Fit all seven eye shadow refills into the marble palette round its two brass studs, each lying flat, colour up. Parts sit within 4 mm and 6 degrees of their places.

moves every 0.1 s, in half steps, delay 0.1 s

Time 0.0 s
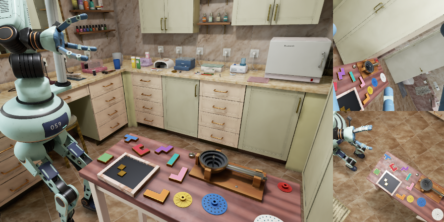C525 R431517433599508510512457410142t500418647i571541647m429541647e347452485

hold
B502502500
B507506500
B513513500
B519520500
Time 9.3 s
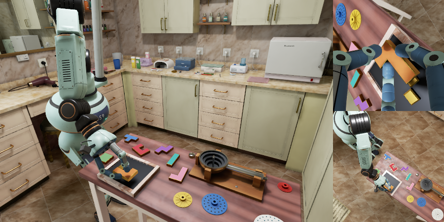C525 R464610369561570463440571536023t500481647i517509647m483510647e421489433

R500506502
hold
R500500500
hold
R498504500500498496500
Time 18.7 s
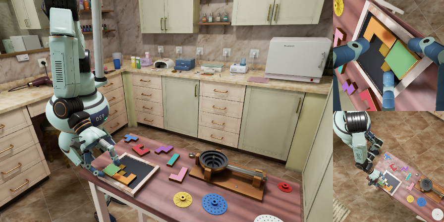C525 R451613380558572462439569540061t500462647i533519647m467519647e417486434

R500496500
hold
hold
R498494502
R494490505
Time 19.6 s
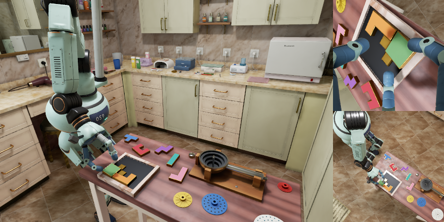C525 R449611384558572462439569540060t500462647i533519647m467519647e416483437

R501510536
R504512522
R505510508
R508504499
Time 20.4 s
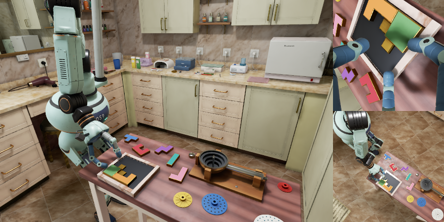C525 R451614391558572462439569540060t500462647i533519647m467519647e418484437

R502498498
R502496500
R500492500
R500488500
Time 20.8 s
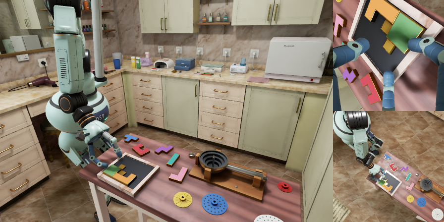C525 R451613390558573462439569540060t500462647i533519647m467519647e418483438

hold
hold
hold
R506490502504504502500t500498500i501501500m498501500
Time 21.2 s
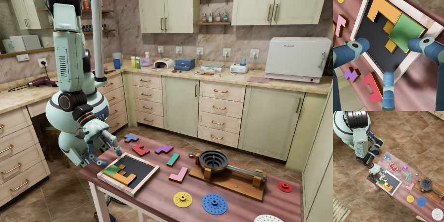C525 R451612390558572462439569540060t500462647i533519647m467519647e418482439

R517478507510512505500
R541478517523530512500
R562486527534546521500
R574490530534560525500
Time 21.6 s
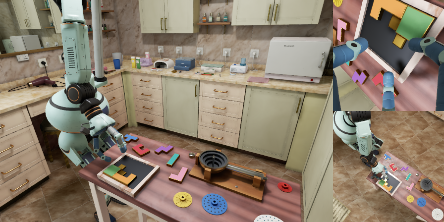C525 R457608393547581464443559557064t500460647i534520647m466520647e421478445

R570492532526562522500
R548498528517546515500
R527498514507528511500
R516500505501520506500
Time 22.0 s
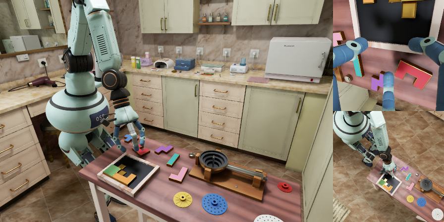C525 R469607399521591465463541584064t500460647i534520647m465520647e432474458

R516502505500518504500
R515502507498516506500
R515502507499516506500
R515500507500518504500
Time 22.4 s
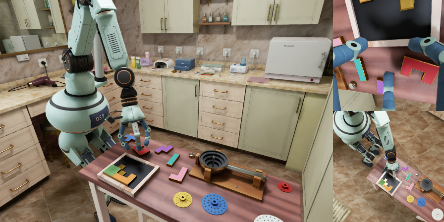C525 R472607400512592462473539588064t500460647i534520647m465520647e435475460

R515500507500518504500
R525502514499528508500
R546506524493552511500
R561508533483570515500
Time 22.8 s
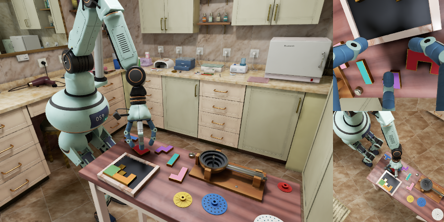C525 R477608402500592461489539591064t500460647i534520647m465520647e439477462

R563510535473574514500
R559514535467570509500
R555520533461568507500
R544524528463556505500
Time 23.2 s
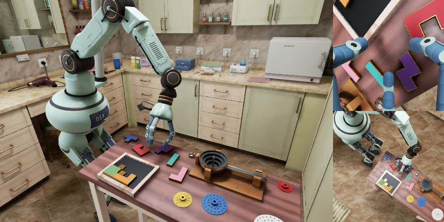C525 R489610410468581451531558575064t500460647i534520647m465520647e456490467

R529524518474536502500
R513518509486518501500
R504510502
hold
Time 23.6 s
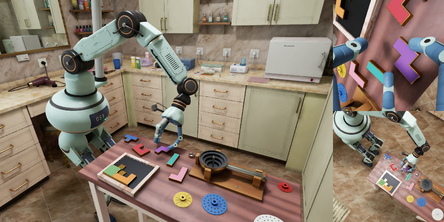C525 R494614413454571447546570555064t500460647i534520647m465520647e467505469

hold
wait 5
R500508498
R500514498
R500518500
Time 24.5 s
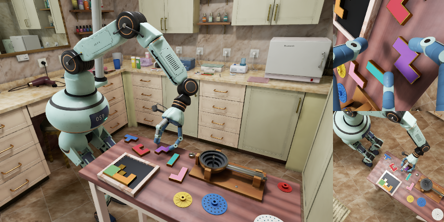C525 R494614413454572447546570555064t500460647i534520647m465520647e467506469

R500518500
R500514500
R500510500
hold
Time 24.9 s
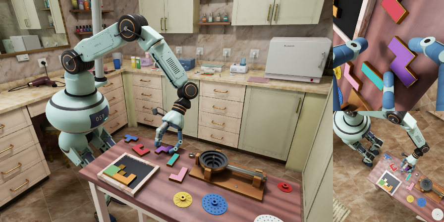C525 R494618413454571447546570555064t500460647i534520647m465520647e468508469

hold
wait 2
R500502500
hold
hold
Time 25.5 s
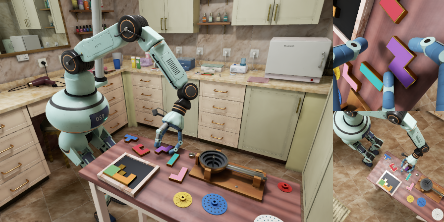C525 R494619413454572447546570555064t500460647i534520647m465520647e469509469

Ri501500500
hold
Rt500506500i494496500m505497500
hold
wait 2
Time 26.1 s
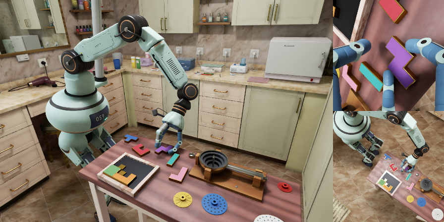C525 R494619413454572447546570555054t500465647i530517647m469518647e469509469

Ri497499499m503499499
Ri495498498m504498499
Ri494498498m505498499
Ri493498498m506498499
Rm507498499
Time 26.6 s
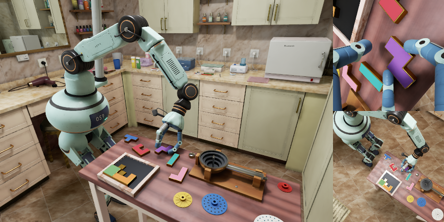C525 R494619413454572447546570555052t500466647i528516646m469517647e469509469

Ri493499499m508498499
hold
hold
R500488500
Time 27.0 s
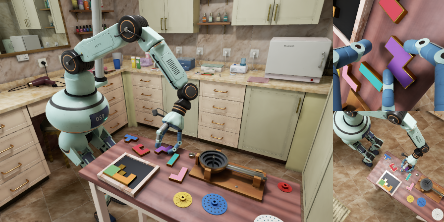C525 R494619413454572447546570555051t500466647i528516647m470516647e469509469

R496476496
R485462483500498500500
R471452463500496500500
R453456436500492498500
